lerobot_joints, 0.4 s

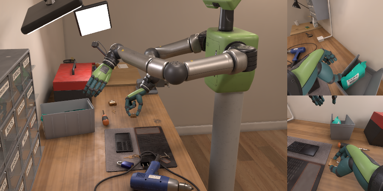R joints 70 28 -93 111 -155 62 -64, 524 52 59, 8 53 -84, 99 -14 1, 12, tips 16 28 124, 15 65 125, 7 45 62, -10 43 56, -22 42 50. L joints 85 18 -79 73 35 -97 133, 738 128 224, 52 -15 -84, -28 -96 0, 48, tips 15 -15 124, 21 -78 125, 4 -78 125, -13 -78 122, -28 -80 110. Camera 739 1571 706, -16 -93 -34, -98 17 0
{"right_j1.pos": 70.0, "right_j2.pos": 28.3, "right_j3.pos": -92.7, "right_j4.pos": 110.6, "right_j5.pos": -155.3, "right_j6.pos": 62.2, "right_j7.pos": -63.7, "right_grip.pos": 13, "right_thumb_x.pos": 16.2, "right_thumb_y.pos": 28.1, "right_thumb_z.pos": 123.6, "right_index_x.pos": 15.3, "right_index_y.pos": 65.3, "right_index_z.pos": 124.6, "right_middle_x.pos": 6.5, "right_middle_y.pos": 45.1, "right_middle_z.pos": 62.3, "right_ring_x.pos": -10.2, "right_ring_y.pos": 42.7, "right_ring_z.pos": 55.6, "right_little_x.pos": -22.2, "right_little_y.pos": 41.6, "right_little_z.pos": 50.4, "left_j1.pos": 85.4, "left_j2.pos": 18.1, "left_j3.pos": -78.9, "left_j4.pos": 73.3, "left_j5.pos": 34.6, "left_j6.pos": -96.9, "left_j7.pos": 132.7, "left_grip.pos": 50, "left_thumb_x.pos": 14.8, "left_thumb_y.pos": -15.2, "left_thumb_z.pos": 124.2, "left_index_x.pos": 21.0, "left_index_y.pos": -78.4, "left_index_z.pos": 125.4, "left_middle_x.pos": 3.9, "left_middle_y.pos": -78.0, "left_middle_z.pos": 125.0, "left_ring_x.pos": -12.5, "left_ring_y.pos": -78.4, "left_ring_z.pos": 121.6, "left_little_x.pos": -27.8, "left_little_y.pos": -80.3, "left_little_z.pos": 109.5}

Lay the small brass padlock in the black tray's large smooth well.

{"right_j1.pos": 70.0, "right_j2.pos": 28.4, "right_j3.pos": -92.7, "right_j4.pos": 110.7, "right_j5.pos": -155.3, "right_j6.pos": 62.2, "right_j7.pos": -63.7, "right_grip.pos": 0, "right_thumb_x.pos": 18.3, "right_thumb_y.pos": 52.7, "right_thumb_z.pos": 115.5, "right_index_x.pos": 19.0, "right_index_y.pos": 41.7, "right_index_z.pos": 115.7, "right_middle_x.pos": 6.6, "right_middle_y.pos": 44.7, "right_middle_z.pos": 62.5, "right_ring_x.pos": -10.3, "right_ring_y.pos": 42.9, "right_ring_z.pos": 55.4, "right_little_x.pos": -21.8, "right_little_y.pos": 41.6, "right_little_z.pos": 50.3, "left_j1.pos": 85.4, "left_j2.pos": 18.1, "left_j3.pos": -78.9, "left_j4.pos": 73.2, "left_j5.pos": 34.6, "left_j6.pos": -96.9, "left_j7.pos": 132.7, "left_grip.pos": 70, "left_thumb_x.pos": 14.7, "left_thumb_y.pos": 11.4, "left_thumb_z.pos": 123.6, "left_index_x.pos": 15.1, "left_index_y.pos": -104.3, "left_index_z.pos": 124.4, "left_middle_x.pos": 6.1, "left_middle_y.pos": -43.5, "left_middle_z.pos": 79.0, "left_ring_x.pos": -10.2, "left_ring_y.pos": -39.3, "left_ring_z.pos": 73.8, "left_little_x.pos": -21.0, "left_little_y.pos": -38.8, "left_little_z.pos": 73.8}
